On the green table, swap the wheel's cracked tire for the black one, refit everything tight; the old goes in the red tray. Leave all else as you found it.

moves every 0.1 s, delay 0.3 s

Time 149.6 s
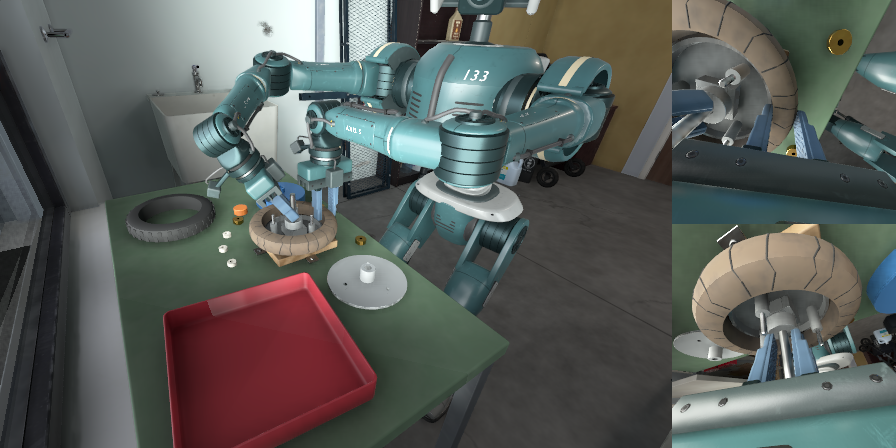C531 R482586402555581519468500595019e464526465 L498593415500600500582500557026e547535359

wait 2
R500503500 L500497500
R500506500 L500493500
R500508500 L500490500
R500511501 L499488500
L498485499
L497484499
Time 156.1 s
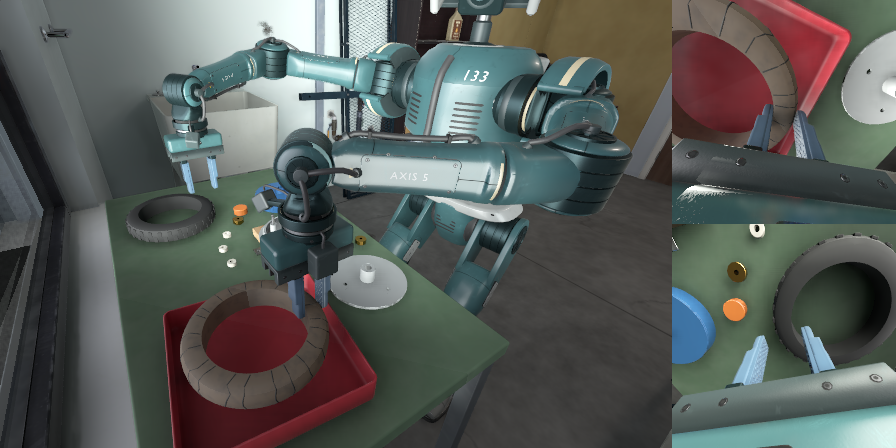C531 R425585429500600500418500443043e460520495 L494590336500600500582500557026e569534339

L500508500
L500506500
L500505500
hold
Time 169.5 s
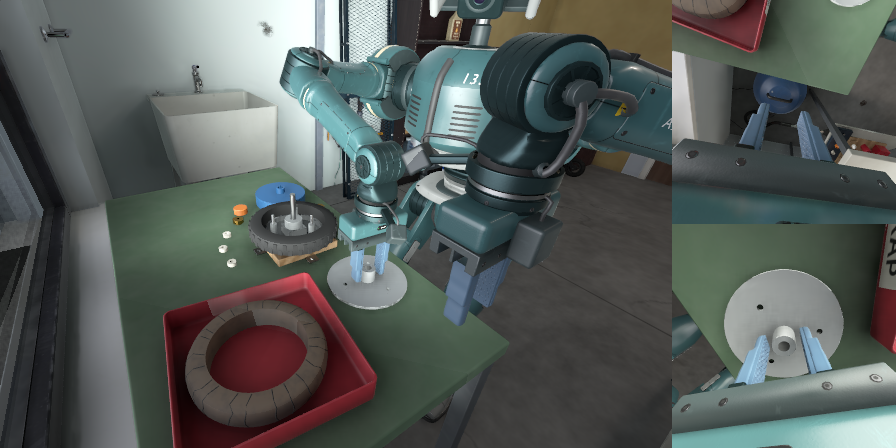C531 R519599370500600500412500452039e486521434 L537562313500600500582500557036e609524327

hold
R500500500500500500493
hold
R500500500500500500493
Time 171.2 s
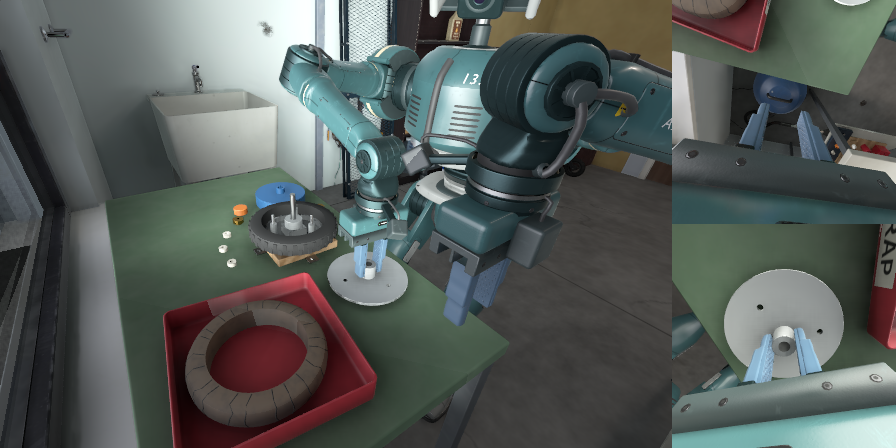C531 R519594371500600500412500452026e485518436 L537562313500600500582500557036e609524327

R464464532500496499500e477479540
R461469534500495499500
R459477536501495500500
R457485538501495500500
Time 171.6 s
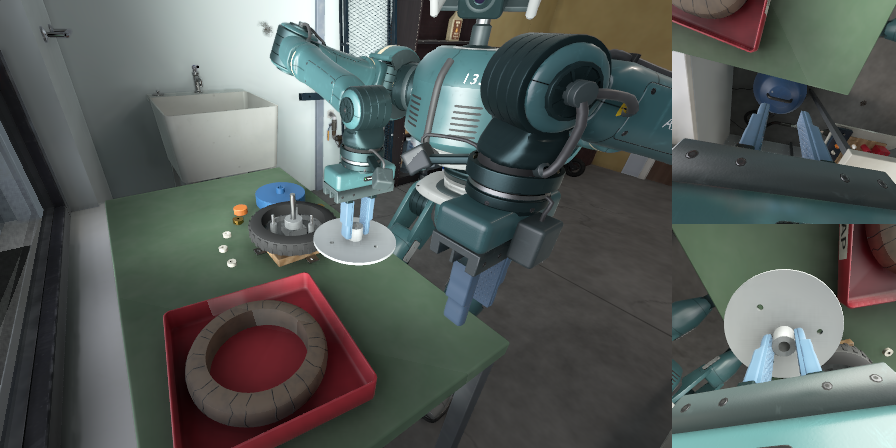C531 R508576379500600500414500449026e476508449 L537562313500600500582500557036e609524327

R460492535501496500500
R465497531501496500500
R476502521
R487505511
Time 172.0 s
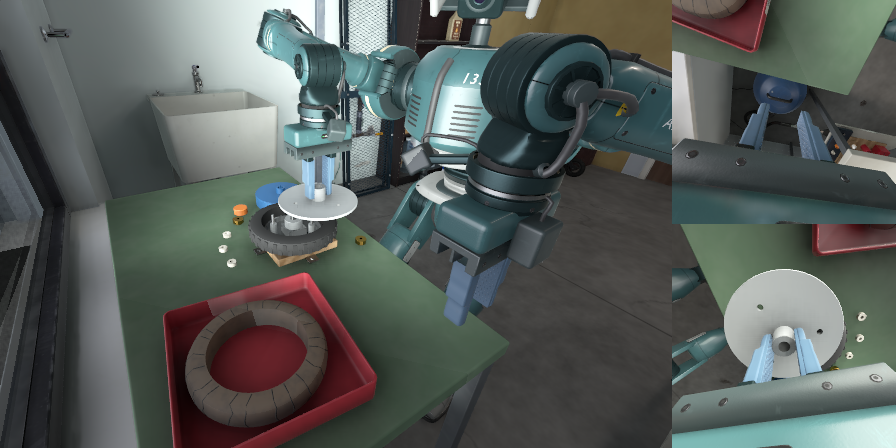C531 R490567395500600499418500443026e467506468 L537562313500600500582500557036e609524327

R495504504500499500500
hold
hold
hold
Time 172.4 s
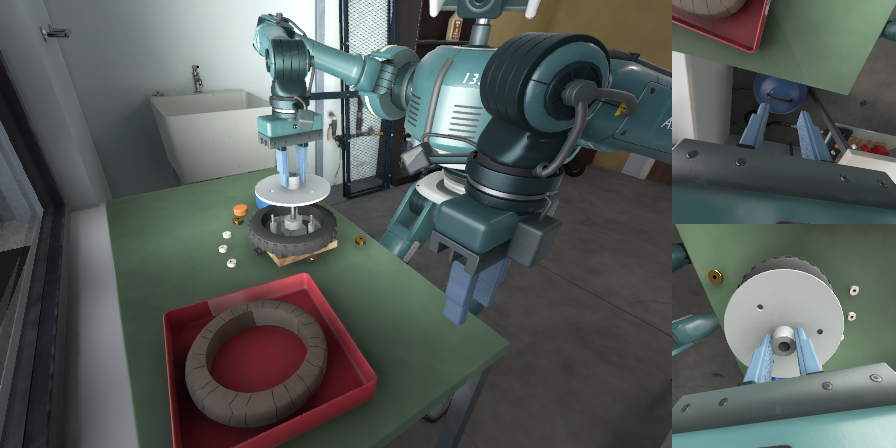C531 R481567402500600500420500440026e464508475 L537562313500600500582500557036e609524327

R501503499500499501500
R501507499500498500500
R500510500
R499511500e500501500
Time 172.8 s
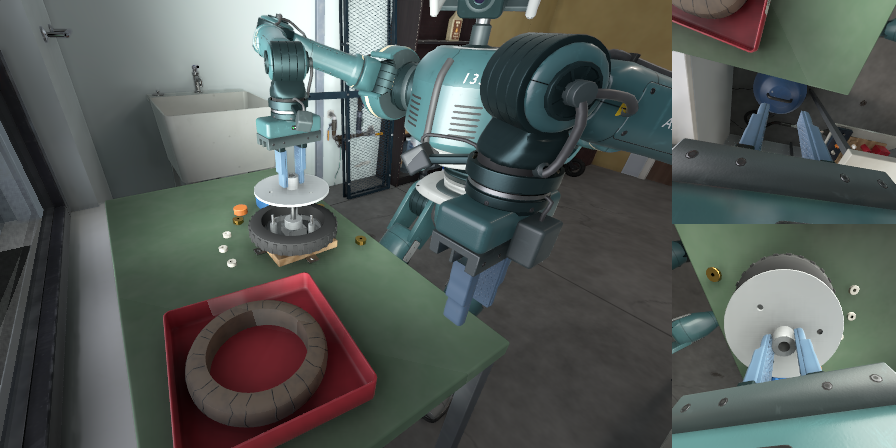C531 R481568402500600500420500439026e464508475 L537562313500600500582500557036e609524327

R500512500e500501499
R501510500
R500506500
R500503500
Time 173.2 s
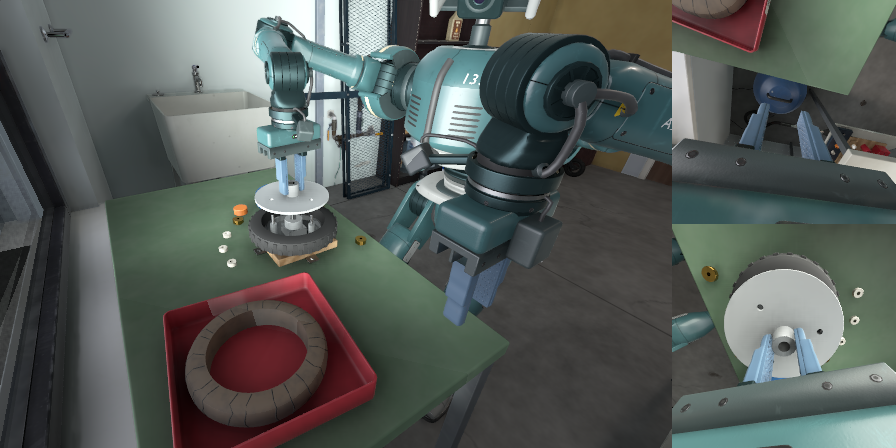C531 R481573402501600500421500438026e464509475 L537562313500600500582500557036e609524327

hold
hold
R500506500
R500512500
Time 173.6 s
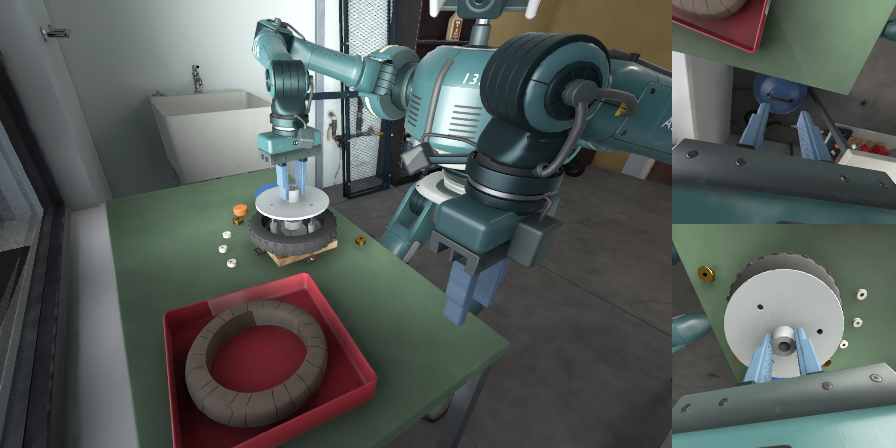C531 R482575402500600500421500438026e464510475 L537562313500600500582500557036e609524327

R500515501
R500515500
R500515500
R500514500
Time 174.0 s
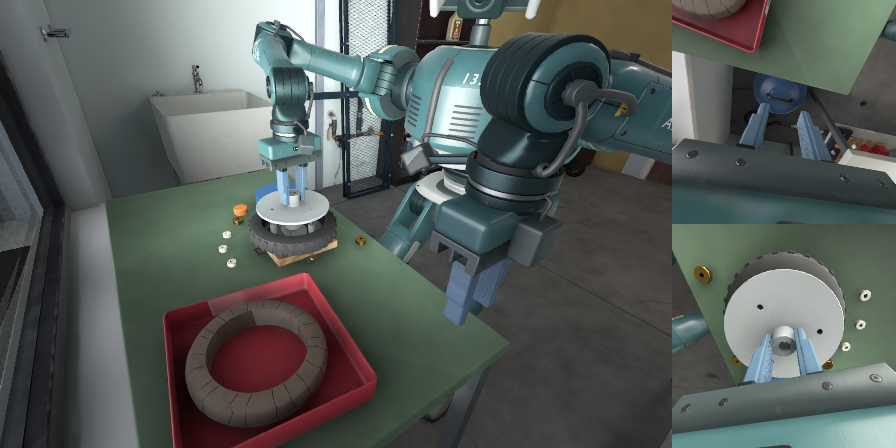C531 R482579402500600500421500438026e464512474 L537562313500600500582500557036e609524327

R500508500
hold
R500500500
hold
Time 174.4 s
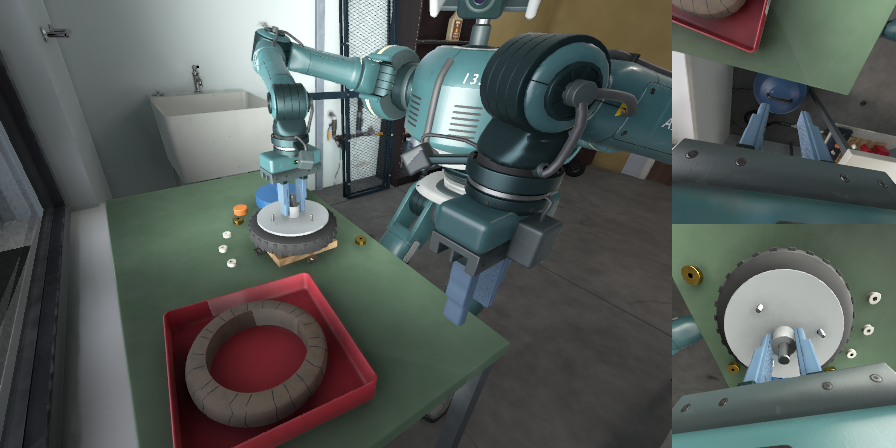C531 R482584402501600500421500439026e463514474 L537562313500600500582500557036e609524327

hold
R500504500
R500508500
R500512501
R500515501
R500516501
R500515501501500500500
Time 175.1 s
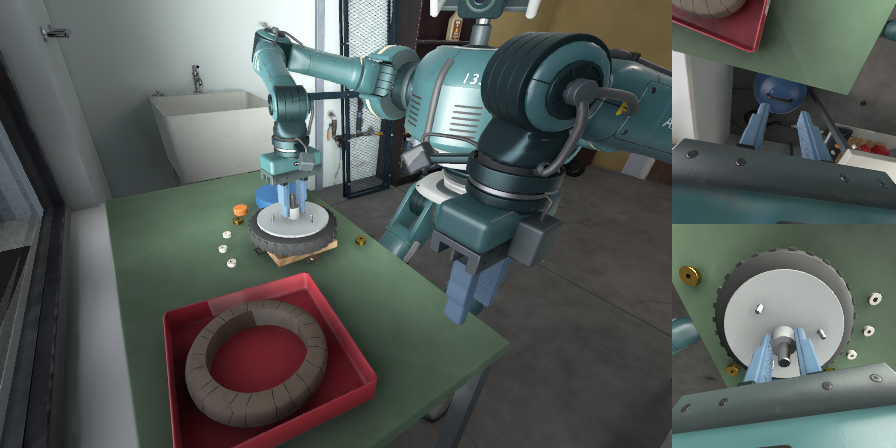C531 R482584402500600500421500439026e463515473 L537562313499600500582501557036e609524327

hold
hold
R500510501501500500506
R500507501
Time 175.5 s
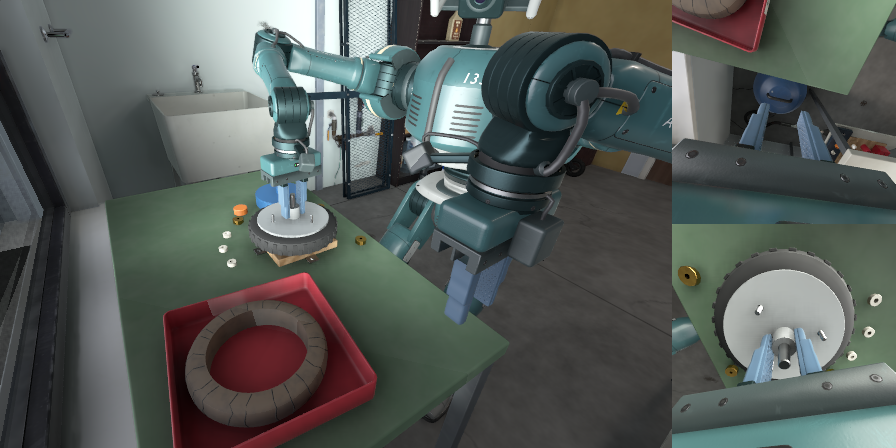C531 R482585402500600499422499438026e463515473 L537562313499600500582501557036e609524327

R500504501
R500501501500501500512
hold
R500499500500500500500
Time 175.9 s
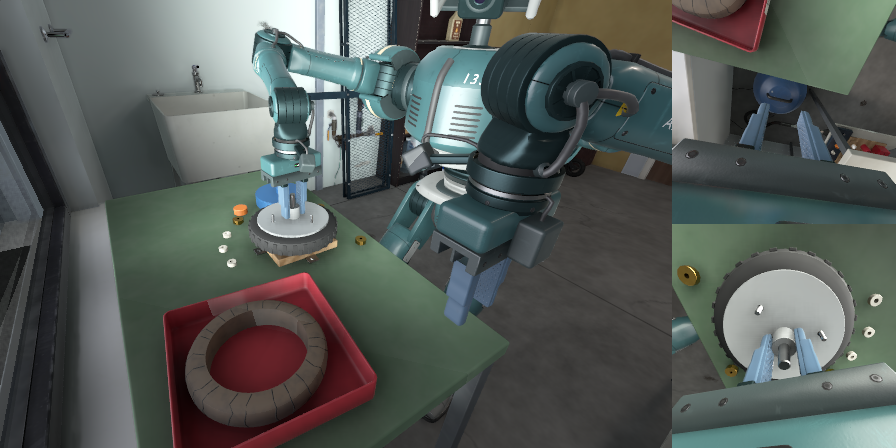C531 R482585402500600500422499438026e463515473 L537562313500600500582500557036e609524327

hold
hold
hold
R500492500
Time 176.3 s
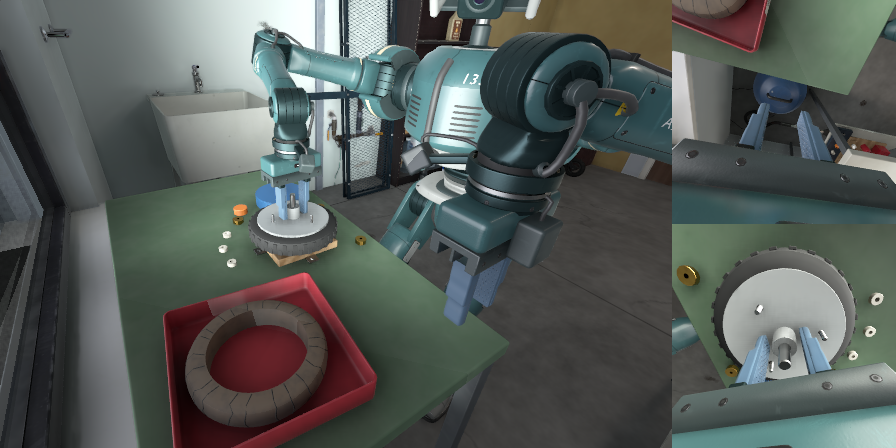C531 R482585402500600500421500438038e463515474 L537562313500600500582500557036e609524327

R500483500
R500469500
R499460500500500500496
R495462500500498500500e505481504
R490474501501496499496e503488504
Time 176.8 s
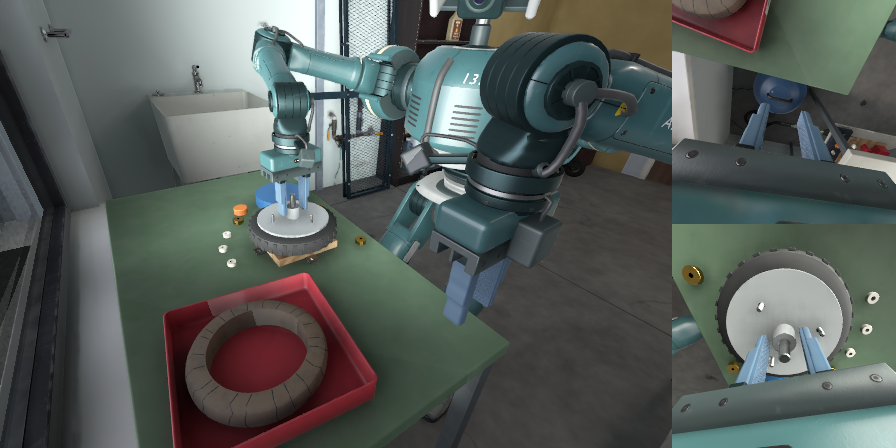C531 R482580402500600500421500438038e463512474 L537562313500600500582500557036e609524327

R478494502501490500496
R465511503500485500500
R455522503500480500496
R449526504500477500500
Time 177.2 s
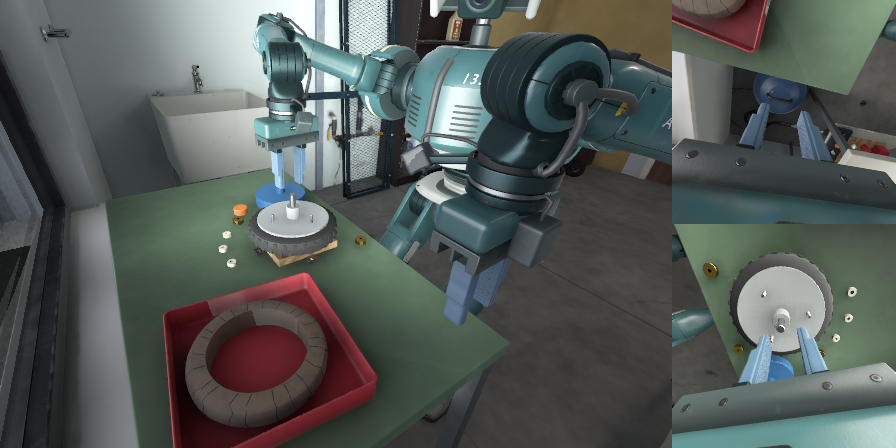C531 R478566403500600500424500435030e464507476 L537562313500600500582500557036e609524327

R446528504500476500500
R448529504500477500500
R462534503500482500500
R476538502500488500500
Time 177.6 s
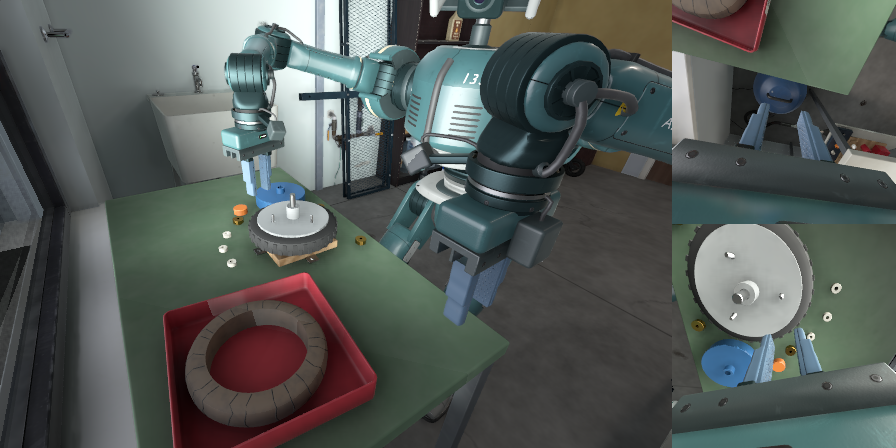C531 R459576404500600500447500415026e462516478 L537562313500600500582500557036e609524327

R489533501
R497522500
R501511500
hold
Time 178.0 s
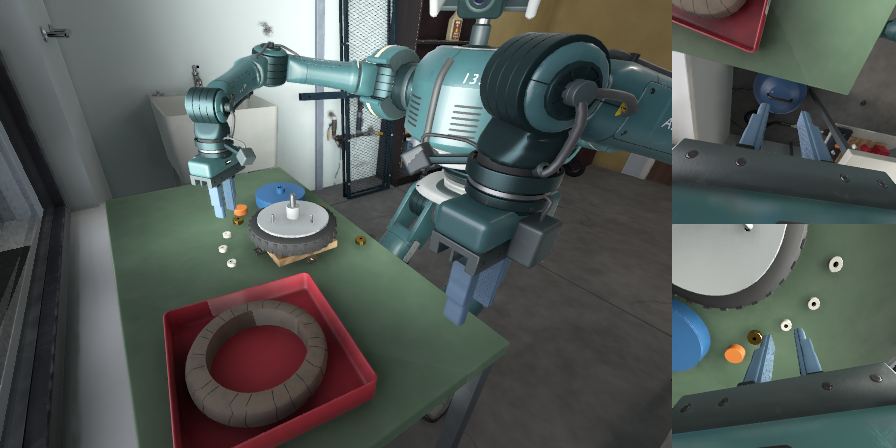C531 R444590405501600500468501405026e461525477 L537562313500600500582500557036e609524327

hold
hold
R500506500
R500512500
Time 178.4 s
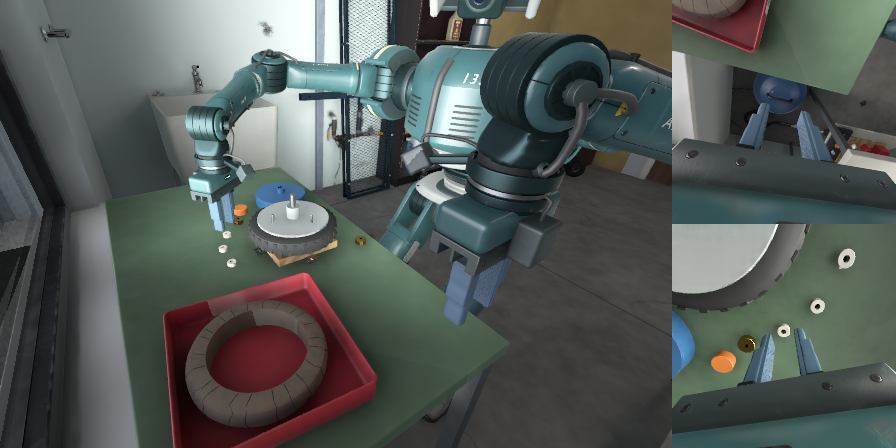C531 R444595405500600500468500405026e460526476 L537562313500600500582500557036e609524327

R500515500
R500514500
R500509500
Re501496499
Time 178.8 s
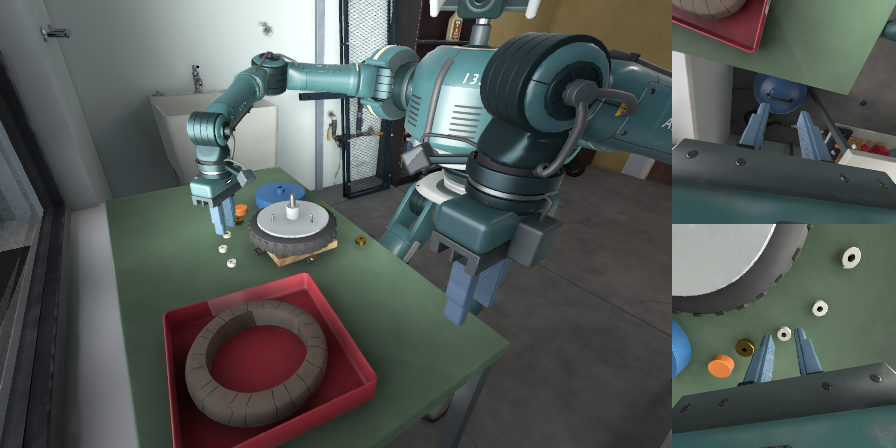C531 R444599405501600500468500405026e460528476 L537562313500600500582500557036e609524327

hold
R500499500500500501496
hold
R500500501500500500496
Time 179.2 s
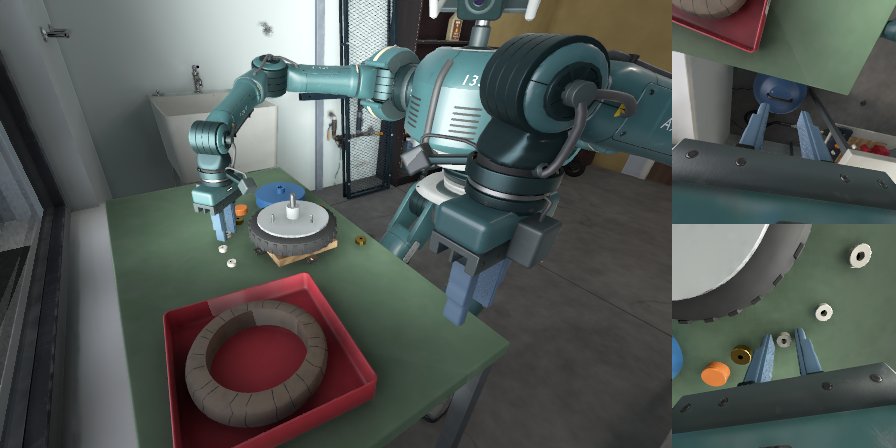C531 R444601405500600500468500405026e461528475 L537563313500600500582500557036e609525327

R500500500500500500496
hold
R500500500500500500496
hold
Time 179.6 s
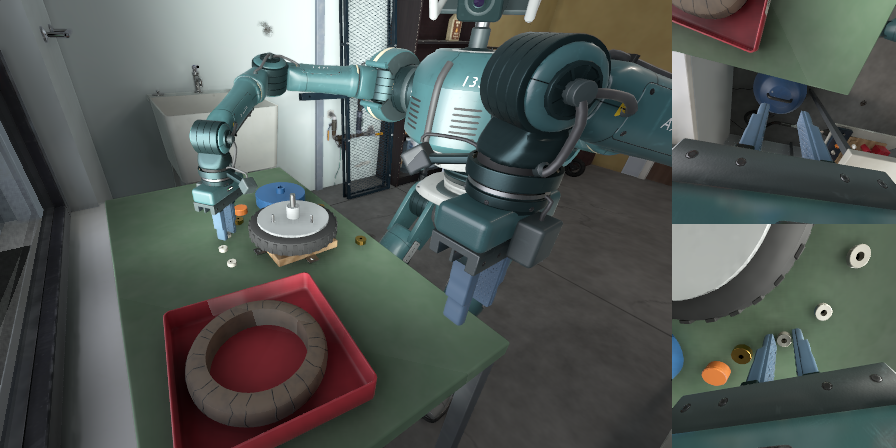C531 R444601405500600500468500405018e461528476 L537562313500600500582500557036e608525327

R500500500500500500496
hold
R500500500500500500496
hold
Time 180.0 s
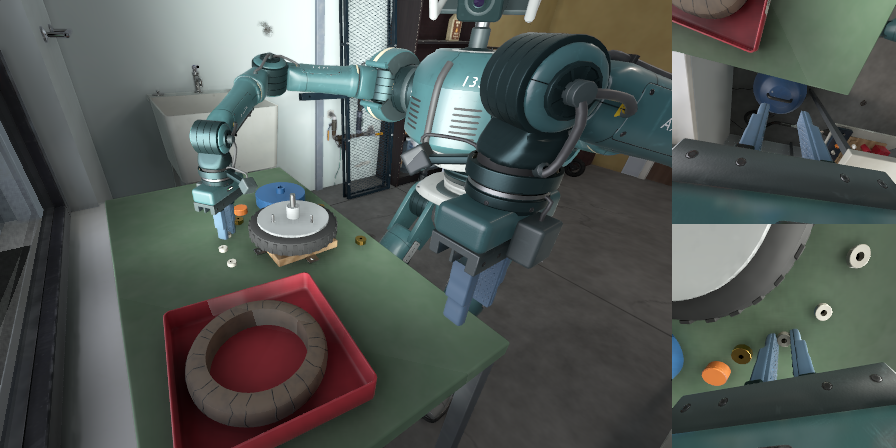C531 R444601405500600500468500405016e461528476 L537562313500600500582500557036e609525327

hold
R500491500
R501480499500499500500
R508465497500495500500
R519455494500489499500
R533453489500481499500
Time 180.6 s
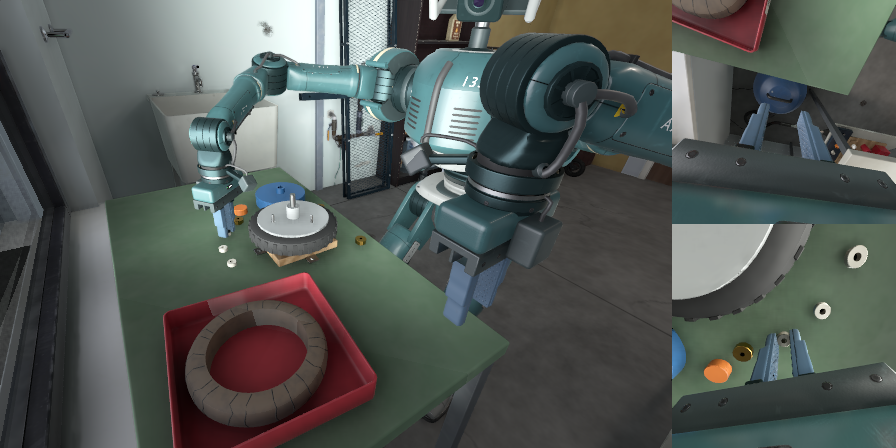C531 R444597405500600500468500405016e461526476 L537562313500600500582500557036e609525327

R543460486500474500500
R548472485500472500500
R546483485500473499500
R533494489501480499500e505493487
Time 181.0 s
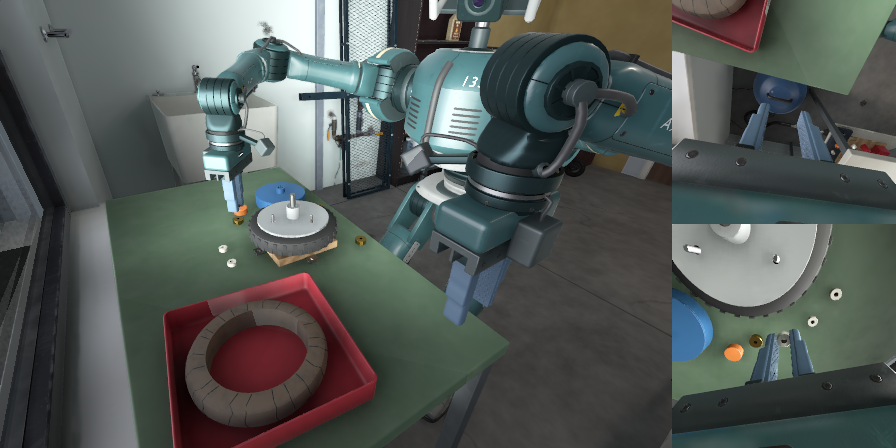C531 R457578401500600500494500400016e462517476 L537562313500600500582500557036e609525327

R518501494500489500500
R507502498500496500500
hold
hold
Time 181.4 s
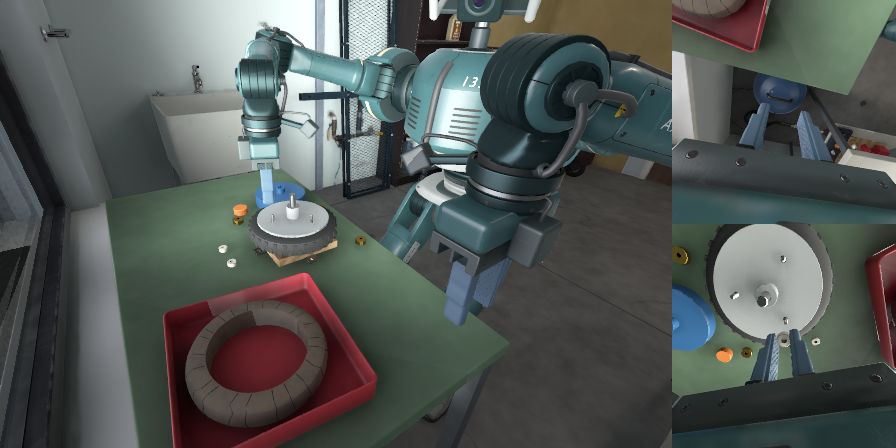C531 R471574397500600500524500403016e464514471 L537563313500600500582500557036e608525327

R500501500
hold
hold
R500508500
R500515499
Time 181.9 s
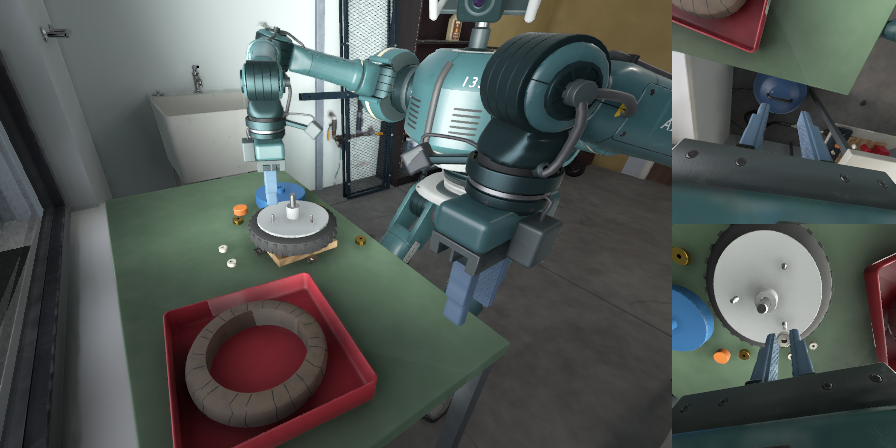C531 R472575396500600500525500403016e464514471 L537562313500600500582500557036e608525327

R500518499
R500517500
R500517500
R500515500
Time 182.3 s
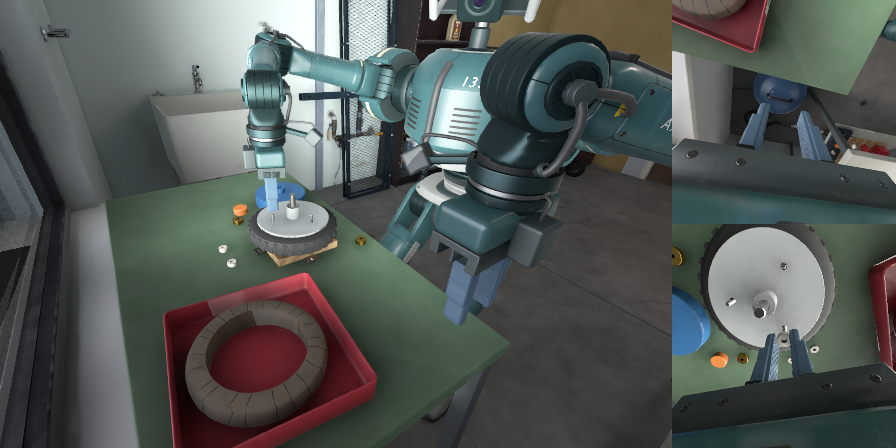C531 R472580396500600500525500403016e464517470 L537562313500600500582500557036e608525327

R500509500
hold
hold
R500500500500500500510
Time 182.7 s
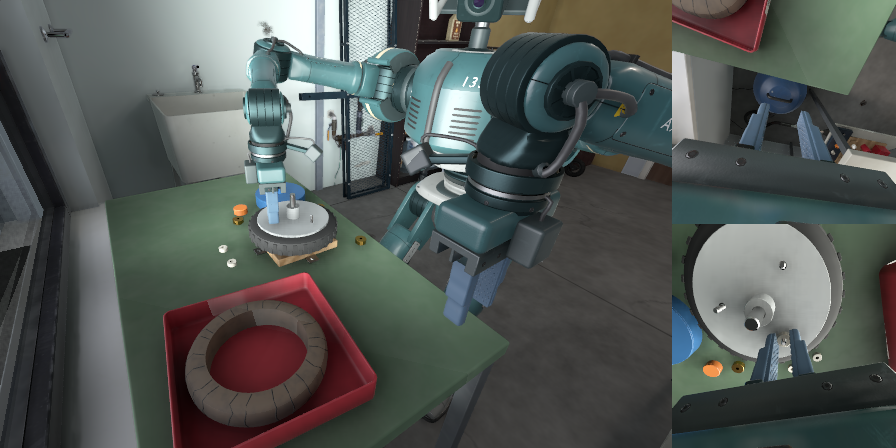C531 R472585396500600500525500403016e463519470 L537562313500600500582500557036e608525327

R500500500500500500509
hold
R500500500
hold
hold
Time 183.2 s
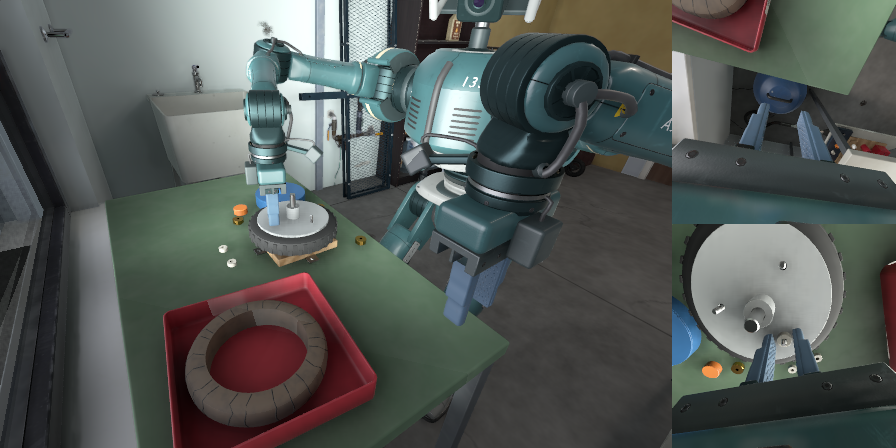C531 R472585396500600500525500403025e463519470 L537562313500600500582500557036e609525327

R500492500
R499483500500499500508
R497474502500498500500
R493473506500496500500
R482483516500488500500
R471499527500481500500
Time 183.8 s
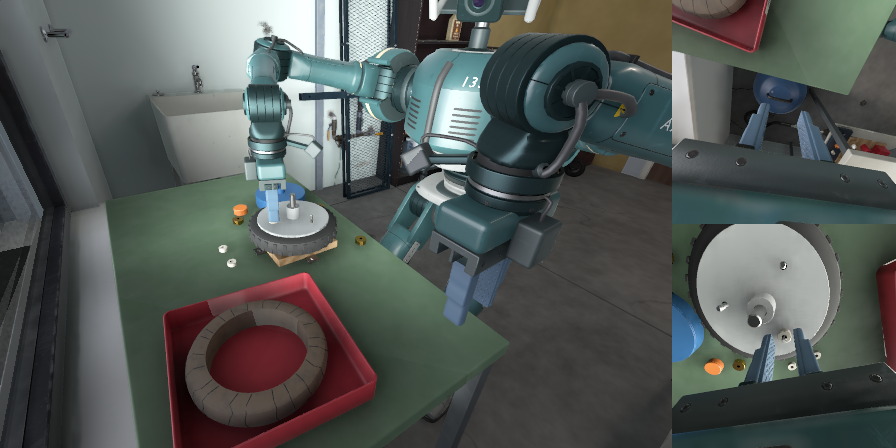C531 R472581396500600500526500403030e463517471 L537562313500600500582500557036e609525327

R463513535500475499500e492510534
R461523537501473499500e494512534
R464531533501475500500
R470536527500480500500
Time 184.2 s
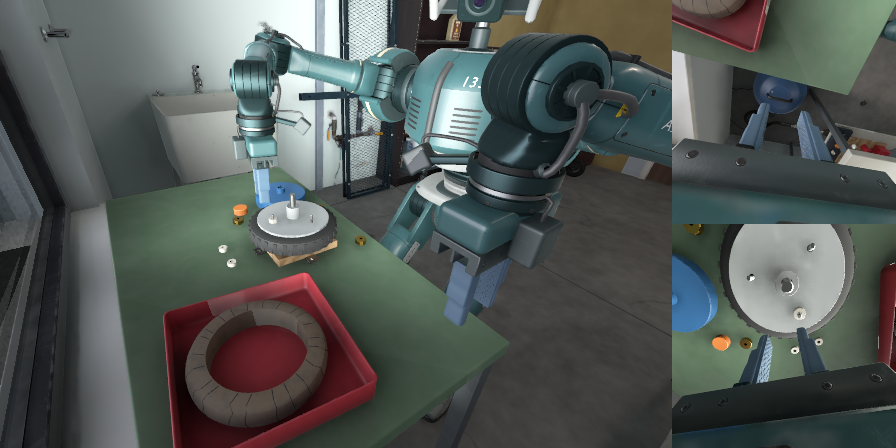C531 R463576404500600500545500411033e461518482 L537562313500600500582500557036e609525327

R481531518500487500500
R491521509500493500500
R497510502
hold
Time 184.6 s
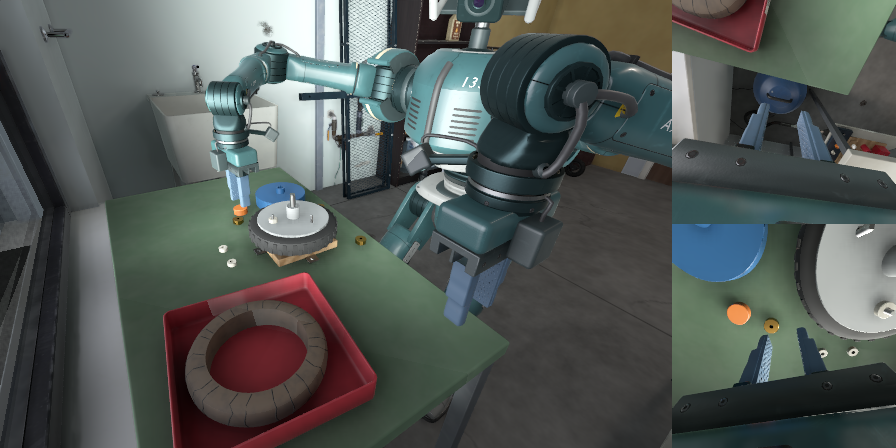C531 R448589417501600500571500430033e459525491 L537562313500600500582500557036e609525327

hold
hold
hold
R500507500
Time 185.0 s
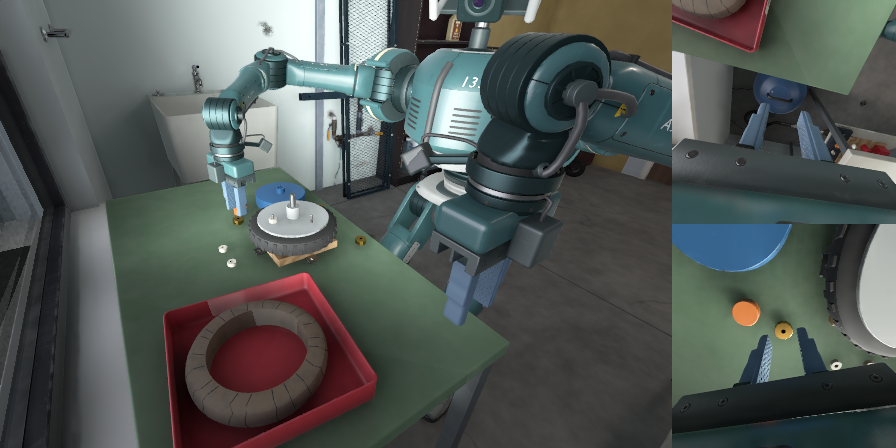C531 R447593419500600500574500433033e459526492 L537562313500600500582500557036e608525327

R500514500
R500518501
R500517501
R500510500
hold
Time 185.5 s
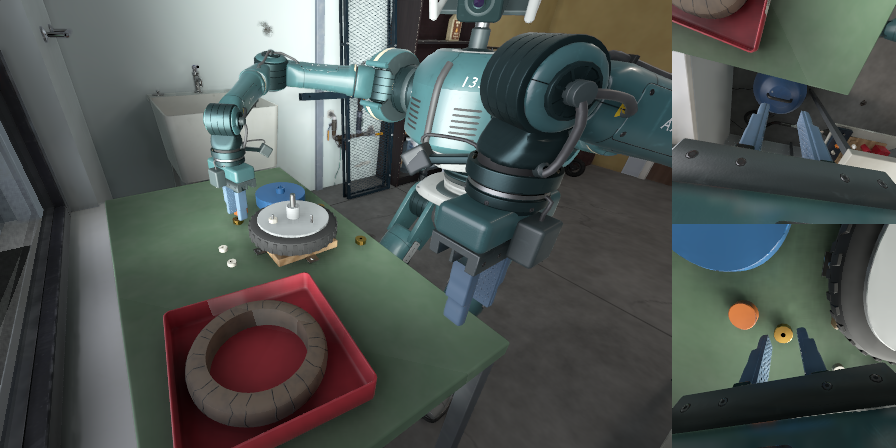C531 R447598419500600500574500433033e459528491 L537562313500600500582500557036e608525327

hold
R500500500500500501493
hold
R500500500500500500493
R500500500500500500493
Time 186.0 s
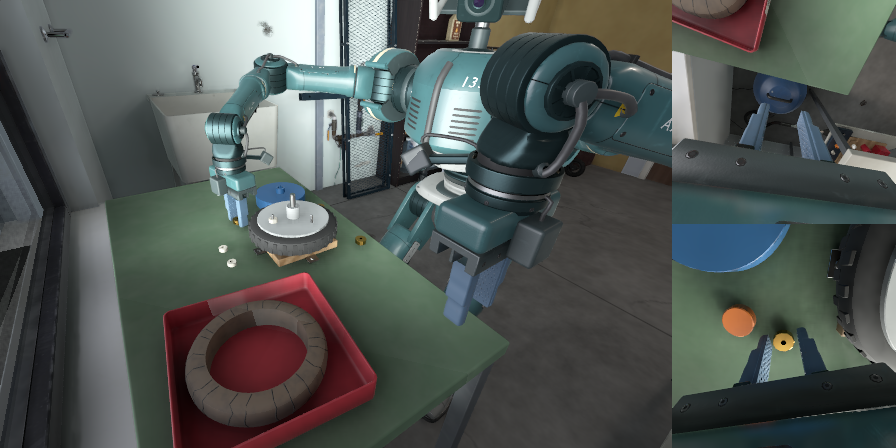C531 R447601419500600500574500433033e459529491 L537562313500600500582500557036e608525327

hold
R500500500500500500493
hold
hold
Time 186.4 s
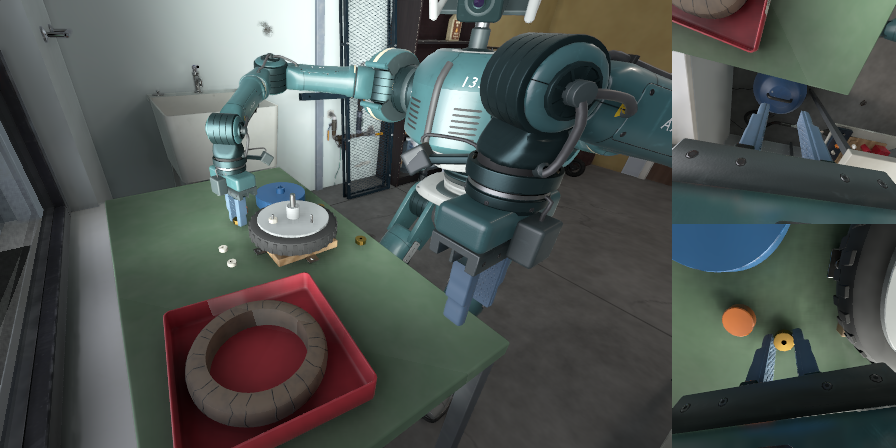C531 R447601419500600500574500433023e459529491 L537562313500600500582500557036e608525327

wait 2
R500493500
R501484499500499500500
R504471496500497500500
R509462491500494500500
R519458482500487500500e503478488
